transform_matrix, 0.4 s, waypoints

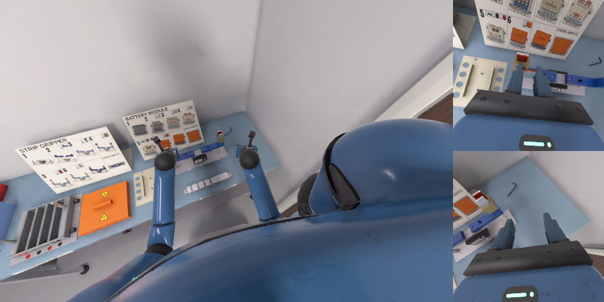R 472 -299 241, 66 -33 -67, -45 -89 0, 60. L 611 65 226, 72 -2 -69, -3 -100 1, 25. Base. Camera 95 -29 887, 51 -22 -83, -41 -91 0
right matrix: 0.599 -0.448 0.663 0.472 -0.301 -0.894 -0.332 -0.299 0.742 -0.001 -0.671 0.241; gripper: 0.060
left matrix: 0.694 -0.027 0.719 0.611 -0.014 -1.000 -0.023 0.065 0.720 0.006 -0.694 0.226; gripper: 0.025
base: 0.000 0.000 0.000

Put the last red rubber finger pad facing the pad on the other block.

left matrix: 0.694 -0.027 0.720 0.621 -0.014 -1.000 -0.023 0.073 0.720 0.006 -0.694 0.223; gripper: 0.000
